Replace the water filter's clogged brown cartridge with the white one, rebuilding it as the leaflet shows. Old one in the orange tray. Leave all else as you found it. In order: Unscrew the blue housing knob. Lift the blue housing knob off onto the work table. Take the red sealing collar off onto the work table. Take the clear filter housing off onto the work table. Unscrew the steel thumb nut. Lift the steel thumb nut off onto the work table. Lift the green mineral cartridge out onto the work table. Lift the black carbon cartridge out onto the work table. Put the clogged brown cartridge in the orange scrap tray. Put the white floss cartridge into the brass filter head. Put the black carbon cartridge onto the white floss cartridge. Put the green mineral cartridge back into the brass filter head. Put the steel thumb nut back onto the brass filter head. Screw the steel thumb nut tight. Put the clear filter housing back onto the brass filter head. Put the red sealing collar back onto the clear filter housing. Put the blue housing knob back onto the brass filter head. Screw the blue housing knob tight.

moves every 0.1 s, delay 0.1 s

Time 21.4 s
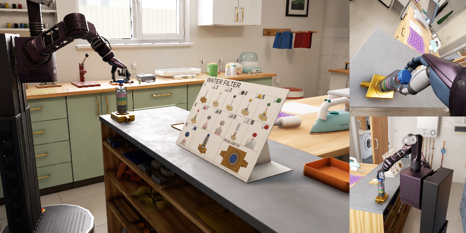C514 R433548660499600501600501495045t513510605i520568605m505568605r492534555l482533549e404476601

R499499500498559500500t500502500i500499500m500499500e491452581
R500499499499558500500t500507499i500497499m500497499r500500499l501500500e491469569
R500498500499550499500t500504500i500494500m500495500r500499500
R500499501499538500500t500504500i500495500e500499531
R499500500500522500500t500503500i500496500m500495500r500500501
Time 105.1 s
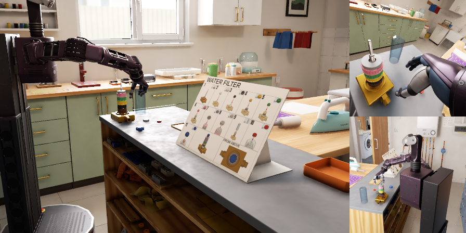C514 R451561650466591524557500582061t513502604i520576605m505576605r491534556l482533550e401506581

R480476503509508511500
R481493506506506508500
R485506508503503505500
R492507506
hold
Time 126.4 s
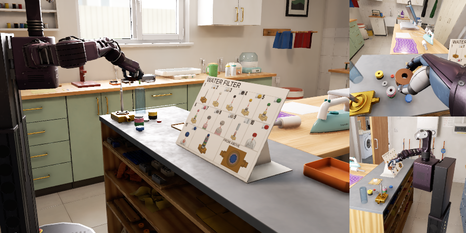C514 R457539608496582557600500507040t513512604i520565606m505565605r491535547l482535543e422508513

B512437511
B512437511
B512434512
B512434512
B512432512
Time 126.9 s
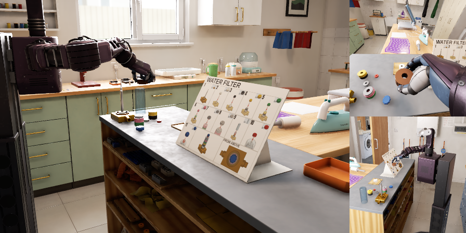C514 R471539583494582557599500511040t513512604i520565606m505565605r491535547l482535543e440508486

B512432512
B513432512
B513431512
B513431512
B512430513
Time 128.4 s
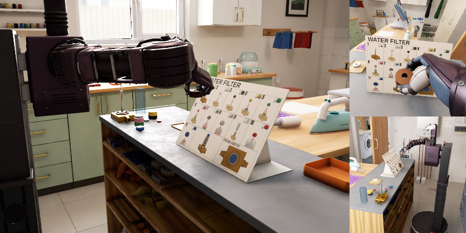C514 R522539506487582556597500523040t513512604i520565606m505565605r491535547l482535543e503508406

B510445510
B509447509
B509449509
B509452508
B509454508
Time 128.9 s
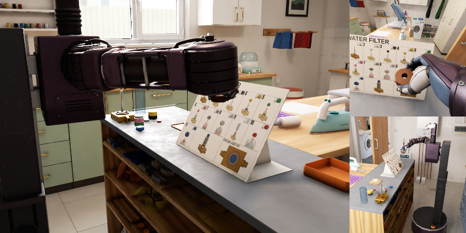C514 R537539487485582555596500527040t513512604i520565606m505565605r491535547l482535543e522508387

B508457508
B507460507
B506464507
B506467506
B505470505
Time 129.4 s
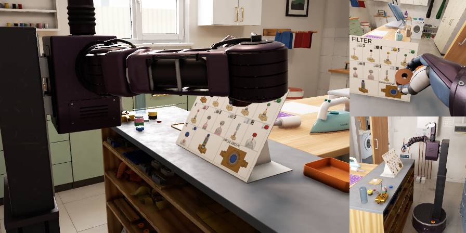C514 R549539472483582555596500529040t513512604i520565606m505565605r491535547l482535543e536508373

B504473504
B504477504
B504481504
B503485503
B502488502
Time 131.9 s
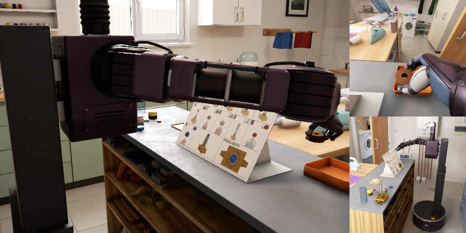C514 R609568475489582557598501518040t513512604i520565606m505564605r491536547l482535543e556521391

R533532509500503499500
R520531506e500516530
R510526503500502499500t500519497i500490498
R503514501
R500505500
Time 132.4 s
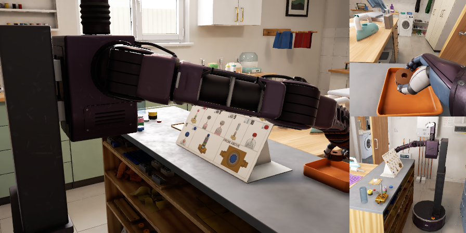C514 R621584478492582557599500514040t514512604i520565605m504564605r491536547l482535542e556529404

hold
hold
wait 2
R498498500
hold
hold
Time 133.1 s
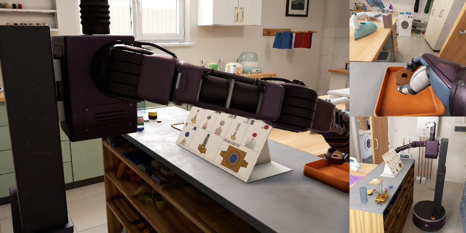C514 R621584478492582557599500514040t513512604i521565605m504564605r491536547l482535542e556529404

hold
R497506502
R496514503500499500500
R496519503
R498519501
R498518500
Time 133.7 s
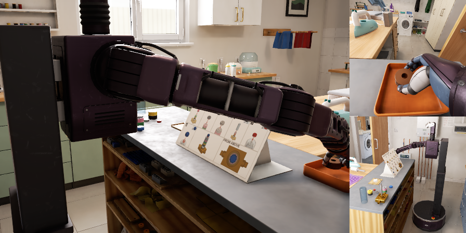C514 R621590479491582557599500515040t513512604i521565605m504564605r491536547l482535542e555533406

R498516500t500514498i499493499m500494499
R499509500t500505500i500498500m500498500
Rt500499500i500501500m500501500
Rt500497500i500503500m500503500
Rt500496500i500505500m500506500
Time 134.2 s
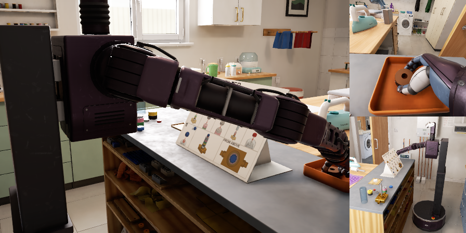C514 R621595479492582557599500515043t513509605i521566605m505565605r491536547l482535542e554536408

Rt500495500i500506500m500509500r500499503l500499503
Rt500498500m500509500
R498499499t500498500i500504500m500509500r500498506l501499505
R499491494r500499503l501499503
R501481488i499501500m500504500
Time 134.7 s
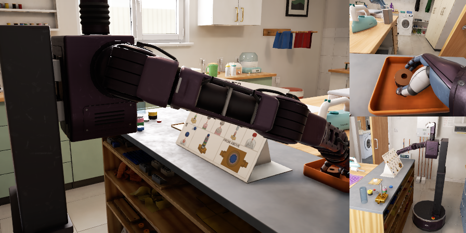C514 R621595478492582557599500515057t513505605i521573605m505575605r491534551l482534547e554535407

R501472482m500499500r500500502l500500501
R500469479t500501500m500497500r500500503l500500501
R498468474499502500500r500500502l500500501e503477469
R496468469500504500500m500498500r500500502l500500501
R492468462500506500500l500500501
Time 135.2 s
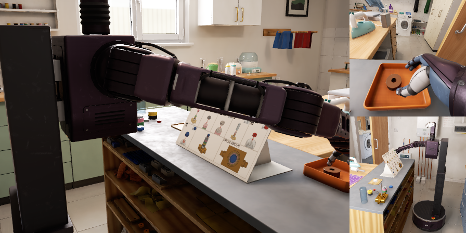C514 R621581467493582556599500513056t513505605i520574605m505575605r492534554l482533548e555525391

R489469456500508500500
R487468453500510500500l501500501
R486468452500511500500
R486470453500511501500
R486470453500510501500
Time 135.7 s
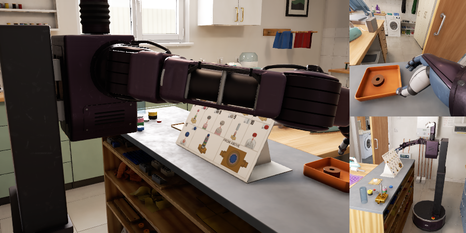C514 R616565444503582557600500496056t513505605i520574605m505574605r492534556l482533550e547517367

R486470452500510500500
R486469452500511500500
R487469452500511501500
R487469452500511501500
R487471453499510500500
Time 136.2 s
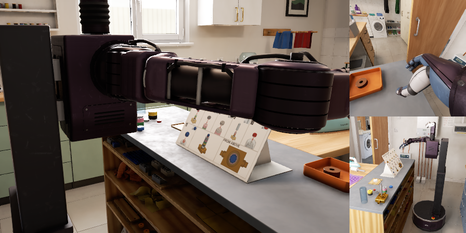C514 R610550419513582556597500477056t513505605i520574605m505574605r492534556l482533550e533513349

R488472456499510500500
R490478465500508500500
R493484476500505500500
R496492488
R499497497500501501500
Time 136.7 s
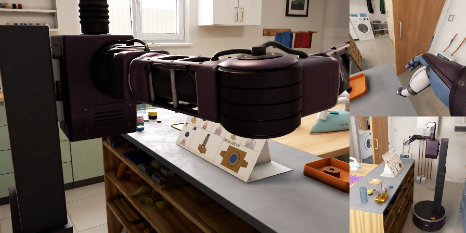C514 R606538401521582553593500464056t513505605i520574605m505574605r492534556l482533550e523511341

hold
hold
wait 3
R500500501
hold
hold
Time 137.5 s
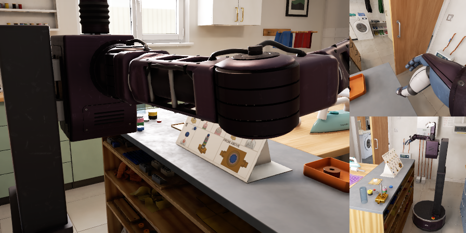C514 R606538400521582553593501463056t513505605i520574605m505574605r492534556l482533550e524511341

hold
B500501500
B500505500
B499510500
B499516500
B499521500
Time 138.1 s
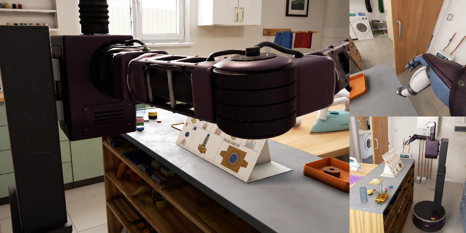C514 R604539403521582553593501463056t513505605i520574605m505574605r492534556l482533550e522511344

B498527501
B498532501
B497537501
B497542500
B497547501
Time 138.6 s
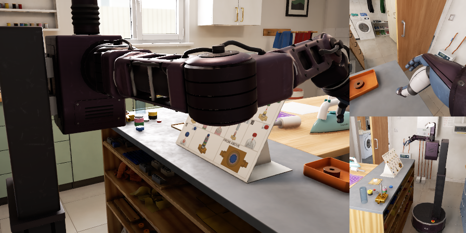C514 R595538418520582554593501464056t513505605i520574605m505574605r492534556l482533550e513511359

B497551501
B497555501
B496559500
B496562501
B496565501
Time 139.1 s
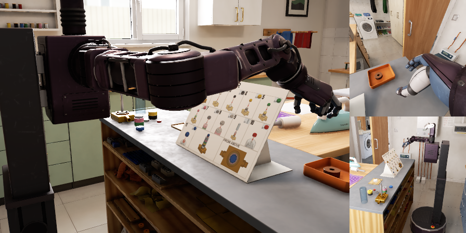C514 R580538443520582553593501464056t513505605i520574605m505574605r492534556l482533550e498511383

B496569501
B495571501
B495573501
B495575501
B495577501
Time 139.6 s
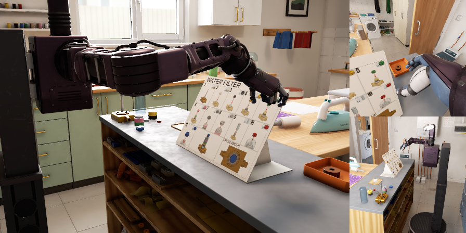C514 R560538475520582554593501464056t513505605i520574605m505574605r492534556l482533550e478511415

B495577501
B495578501
B495578501
B495579502
B495578501
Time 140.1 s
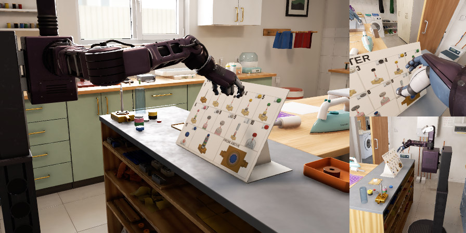C514 R538538510520582554593501464056t513505605i520574605m505574605r492534556l482533550e457511449

B495577501
B495575501
B495573501
B495571501
B495569501
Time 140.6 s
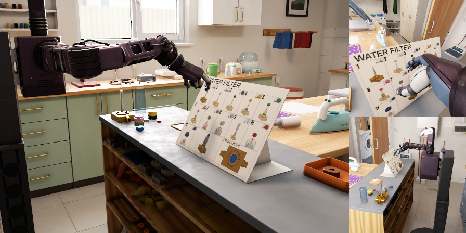C514 R517538543520582554594501465056t513505605i520574605m505574605r492534556l482533550e436511482

B496567501
B496564501
B496559501
B496556501
B497552501
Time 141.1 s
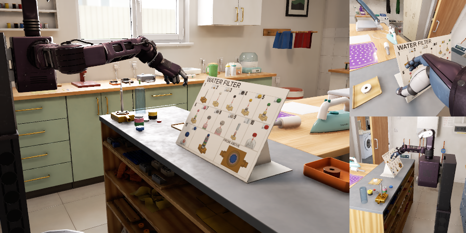C514 R500538571520582554594500465056t513505605i520574605m505574605r492534556l482533550e419511510

B497548501
B497543501
B497538500
B498532500
B498527500
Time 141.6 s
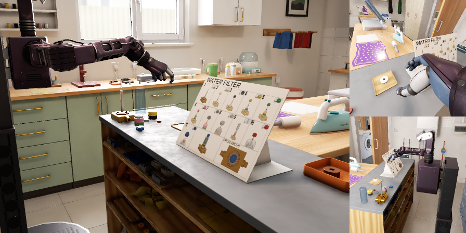C514 R488538589520582554594500465056t513505605i520574605m505574605r492534556l482533550e407511528

B499523501
B499517501
B500512500
hold
hold
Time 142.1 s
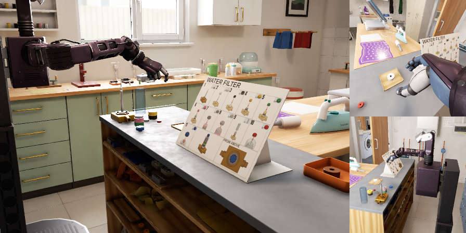C514 R484538596519582554594500465056t513505605i520574605m505574605r492534556l482533550e403511535

hold
hold
hold
R499500503t500498500i500502500m500501500
R505508503t500497500i500503500m500502500
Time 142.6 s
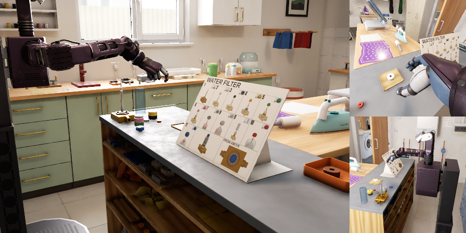C514 R484538596519582554594500465056t513505605i520574605m505574605r492534556l482533550e403511535

R512517505
R520527508
R525534511
R528539513
R529540513
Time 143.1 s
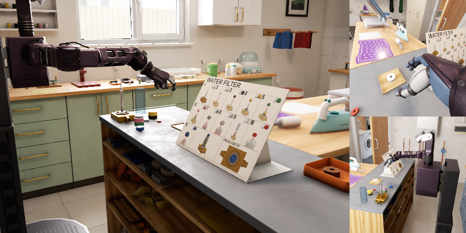C514 R494553600519582554594501466061t512503605i520576605m505576605r492534556l482533550e411513541

R529541513
R528541512
R528540513
R527540513
R524539515e519517535
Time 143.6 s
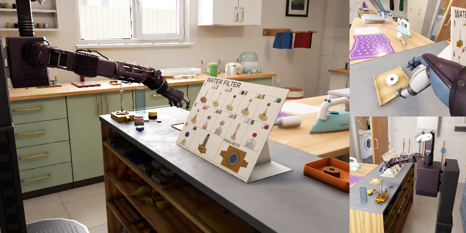C514 R509574606519582554594501466061t512503605i520576605m505576605r492534556l482533550e423521556

R519536516e517516535
R513528515
R507521512
R503510507
R500502503500500499500
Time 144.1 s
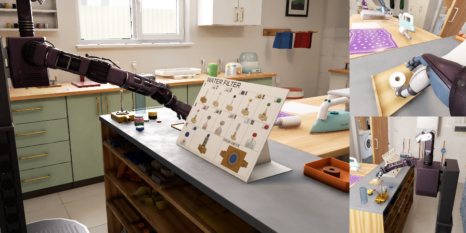C514 R516587612519582554594501466061t512503605i520576605m505576605r492534556l482533550e428528569

R499499500
hold
R499500501
R500506505
R501513509500501499500t500505500i500494500m500494500
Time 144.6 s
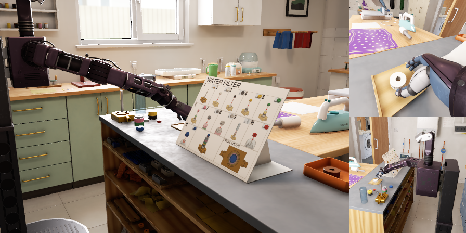C514 R516588613519582554594500466061t512503605i520576605m505576605r492534556l482533550e429529570

R502516511t500511500i500488500m500488500
R502515511t500511500i500489500m500488500
R501508507t500509500i500495500m500495500
R499503503t500499500i500499500m500501500
Rt501506499i500496499m500498499r500500499l500500499
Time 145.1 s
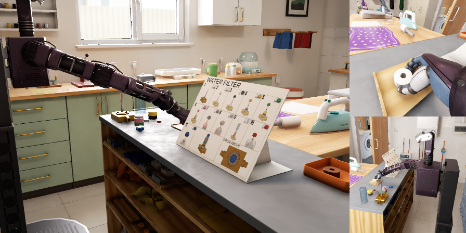C514 R518594617521582554594499465043t512511605i520567606m505566605r492534556l482533550e430533576

Rt501513498i499492499m500494499r500500497l500500498
Rt501518497i499491499m500492498
Ri499491499l501500498
R499493500t501518497i499488498m500491498r500500498l501500498
R499481500r500500498
R494468503500498500500r500500498l500500498
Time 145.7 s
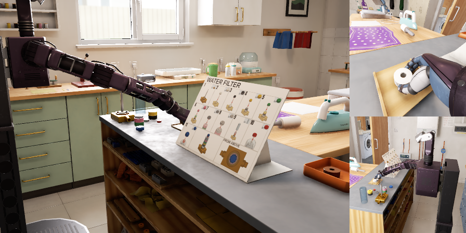C514 R518593616521582554594500465040t512512604i520566605m505564605r492534552l483533547e430531574

R486459506500495500500t502519497r500500498l500500498
R475459512500492500500e493476472
R463464518500490500500r500500498l500501498e490479470
R455471522500489500500e489483472
R451473524500488500500
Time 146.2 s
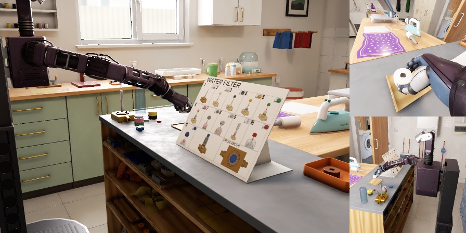C514 R507575622515582555597499476040t512512605i520566605m505563605r492534549l482534544e426521561

R451473525500488501500r500501499l500501499
R451474525500488501500
R451474525500489500500
R451475524500489500500
R451474525500488501500r500501499
